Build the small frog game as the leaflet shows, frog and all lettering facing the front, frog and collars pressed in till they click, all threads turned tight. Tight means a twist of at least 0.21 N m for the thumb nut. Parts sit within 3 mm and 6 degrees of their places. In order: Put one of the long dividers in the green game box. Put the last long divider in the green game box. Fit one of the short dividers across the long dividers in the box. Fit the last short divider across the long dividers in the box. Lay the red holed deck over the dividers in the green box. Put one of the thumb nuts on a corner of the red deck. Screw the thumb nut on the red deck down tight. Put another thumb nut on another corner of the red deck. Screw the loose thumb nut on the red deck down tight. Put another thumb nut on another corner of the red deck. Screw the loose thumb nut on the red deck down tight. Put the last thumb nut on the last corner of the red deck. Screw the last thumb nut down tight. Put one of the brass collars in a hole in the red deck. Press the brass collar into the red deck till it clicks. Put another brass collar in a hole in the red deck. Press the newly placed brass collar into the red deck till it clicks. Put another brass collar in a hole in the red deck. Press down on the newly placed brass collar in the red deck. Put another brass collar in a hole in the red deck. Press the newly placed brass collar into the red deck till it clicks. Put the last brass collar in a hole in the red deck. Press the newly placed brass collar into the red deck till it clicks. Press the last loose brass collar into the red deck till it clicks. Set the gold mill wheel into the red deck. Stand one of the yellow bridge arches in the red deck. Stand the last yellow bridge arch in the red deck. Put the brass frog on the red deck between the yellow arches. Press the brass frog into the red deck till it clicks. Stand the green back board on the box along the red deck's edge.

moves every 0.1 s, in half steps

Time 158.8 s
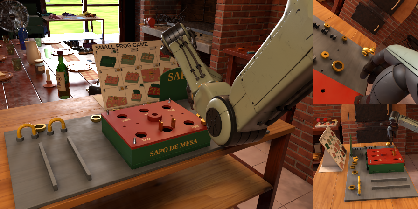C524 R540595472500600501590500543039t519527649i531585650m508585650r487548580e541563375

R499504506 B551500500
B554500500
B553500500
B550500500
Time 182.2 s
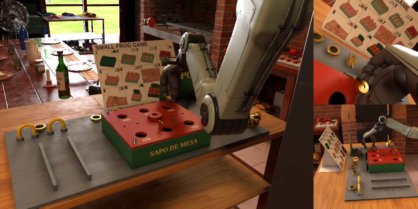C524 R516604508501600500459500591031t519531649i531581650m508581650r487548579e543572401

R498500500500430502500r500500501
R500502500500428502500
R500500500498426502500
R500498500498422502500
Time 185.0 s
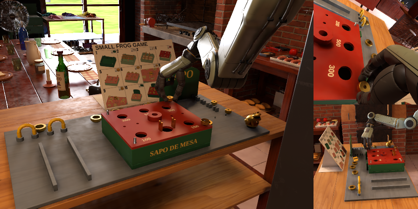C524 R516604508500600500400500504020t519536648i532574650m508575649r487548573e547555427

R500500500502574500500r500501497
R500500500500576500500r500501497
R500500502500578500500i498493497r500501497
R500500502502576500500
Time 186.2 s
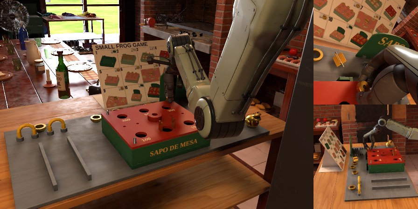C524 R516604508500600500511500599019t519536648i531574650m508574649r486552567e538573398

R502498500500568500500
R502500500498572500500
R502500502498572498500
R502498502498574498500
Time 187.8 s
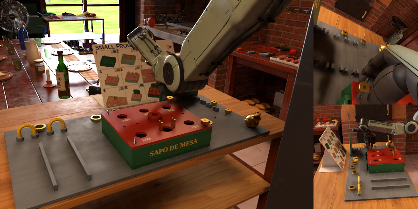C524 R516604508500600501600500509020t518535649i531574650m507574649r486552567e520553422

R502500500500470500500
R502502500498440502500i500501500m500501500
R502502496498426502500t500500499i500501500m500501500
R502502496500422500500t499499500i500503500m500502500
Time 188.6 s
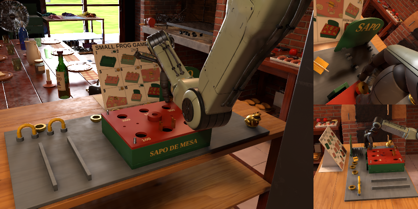C524 R516604508501600500549500587029t517531649i531579650m507579649r486552568e532570402

R500502500500428502500i500502500r501497508
R500502500500432502500t502501500r501498508
R500502498500434502500m501501500r500499506
R500502500500432502500r500500504
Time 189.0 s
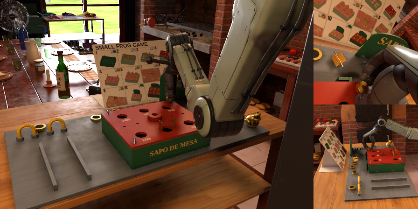C524 R516604508501600500499500600030t519531649i531580650m508580649r487549577e539572398

R500502500500432502500r500500502
R500500500500434502500
R500500500500432502500
R500502500500430502500
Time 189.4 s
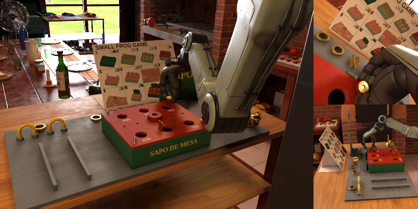C524 R516604508501600501450500586030t519531649i531581650m508581649r487549579e543571402

R500502500498430502500
R500500500498426502500
R500500500498422502500
R500500500498422502500
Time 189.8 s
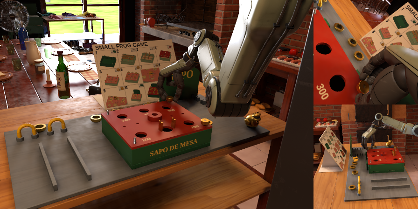C524 R516604508501600501415501553030t519531649i531581650m508581649r487549579e547564414

R500498500498422502500
R500498500498424502500
R500498500498428502500
R500498498498438502500
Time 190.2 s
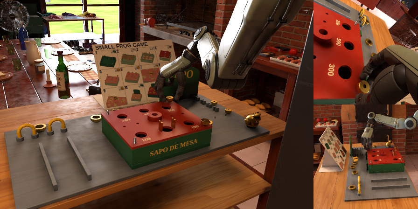C524 R516605508501600501400501497030t519531649i531581650m508581649r487549579e547551430

R500498498498446502500
R498498500500450500500
R498498500500454500500
R500498500498472500500
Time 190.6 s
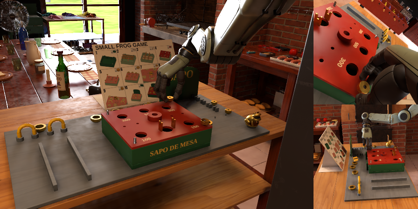C524 R516605508500600501412500453030t519531649i531581650m508581649r487549579e545537442

R500498500
hold
hold
Rt500502500i500499500m500499500
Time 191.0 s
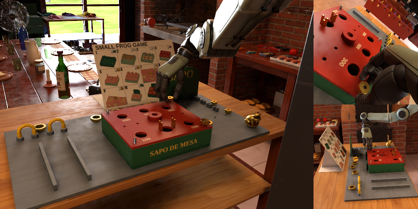C524 R516604508500600500414500449030t519531649i531581650m508581649r487549579e544535443

R500500500500504500500t500505500i500496500m500496500
Rt500505500m500496500
R500500500500504500500t500504500i500496500m500496500
R500500500500506500500t500499500i500496500m500495500
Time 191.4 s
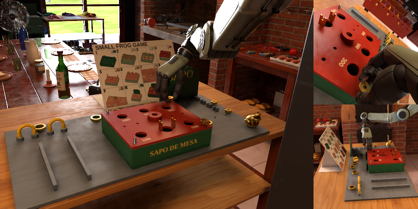C524 R516604508500600500412500452023t520535649i531577650m509577650r487549579e544536442

R500502500500508500500i500496500m499500500
R500500500500524500500t500502500i499500500m500499500
R500500500500544500500t501508498i499499499m500498499r500500499
R500500500502552500500t501512497i499497499m500495498r500500496
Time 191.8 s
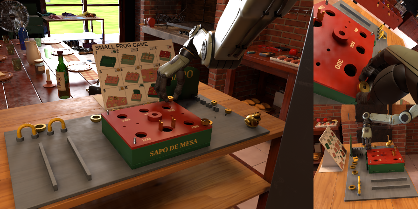C524 R516604508500600500405500469022t519535649i531576650m508577650r487549579e546544437

R500500500502556500500t501514496i499494498m499494497
R500500500500566500500r500500496
R500500500500572500500t501512497m500494498r500500497
R500500500502574500500r500500497
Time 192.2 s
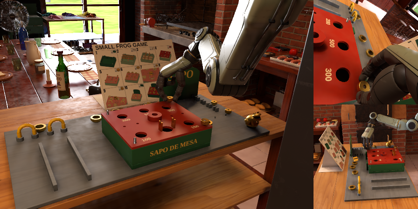C524 R516604508500600500402500518020t520537648i531575650m508576649r487549574e548558423

R500500500502576500500r500501497
R500500500500578500500
R500500500500574500500r500501497
R500500500502572500500
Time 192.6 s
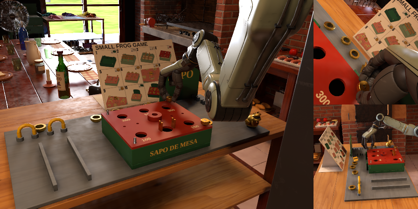C524 R516604508500600500428500570020t520537648i531575650m508576650r487550570e546568408

R500500502502570500500r500501497
R500500502500568500500
R500500502500566500500
R500500502500564498500
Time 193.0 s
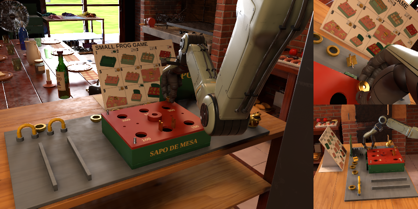C524 R516604508499600500473500596020t520537649i531575650m508575650r487551568e542572399

R500500500500564498500
R500500500500566500500
R502500502500566500500
R502500502500568498500
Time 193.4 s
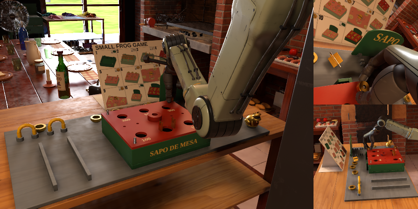C524 R516604508499600500523500597020t520536649i531575650m508575649r487551568e537572398

R502500502500570498500
R502500502498572498500
R502500502498576500500
R502500500498578500500
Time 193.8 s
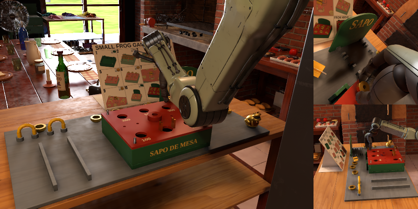C524 R516605508499600501571500570020t520536649i531575649m508575649r487551568e529567405

R502498500498578500500
R502500500498578500500
R502500500498576500500
R504498501496552498500
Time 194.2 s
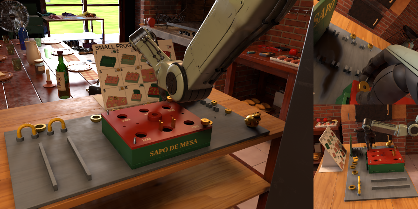C524 R515605508499600502598500518020t519536649i531574649m508575649r487551568e521556419

hold
hold
R504498499498500502500
hold
